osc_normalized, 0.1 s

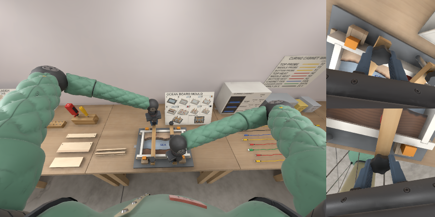R 392 -74 116, 0 0 -100, 45 -89 0, 32. L 667 72 115, 0 0 -100, 28 -96 0, 32. Base. Head 0 46. Camera 147 -1 836, 69 0 -72, 0 -100 0

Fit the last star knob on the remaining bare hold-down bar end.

[-0.003, 0.001, -0.001, 0.000, 0.002, -0.334, 0.97, 0.000, 0.005, -0.001, -0.001, 0.000, -0.336, 1.00, 0.000, 0.000, 0.000, 0.000, 0.000]
